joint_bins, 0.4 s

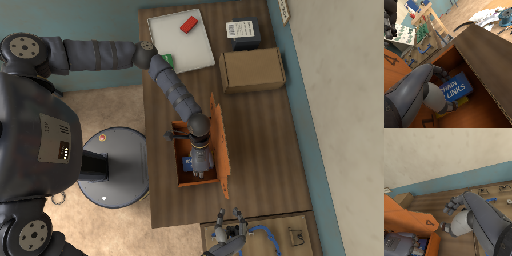R joints 22 41 0 104 73 -65 42, 579 -259 183, 13 81 -57, 99 -17 0, 22, tips 15 28 124, 23 65 125, 6 65 125, -10 40 66, -21 39 60. L joints 64 14 -75 82 81 -61 -30, 504 -88 30, 0 0 -100, -1 100 0, 53, tips 14 -10 124, 24 -79 126, 6 -79 126, -10 -43 56, -22 -42 51. Torso joints 673. Base. Camera 474 -149 902, 3 23 -97, 99 -12 0

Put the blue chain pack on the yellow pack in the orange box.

128 128 128 128 128 128 128 60 128 128 128 128 128 128 128 128 128 128 128 128 128 128 128 128 128 128 128 128 128 128 186 129 135 128 128 120 128 128 120 128 128 129 131 128 128 130 128 128 128 128
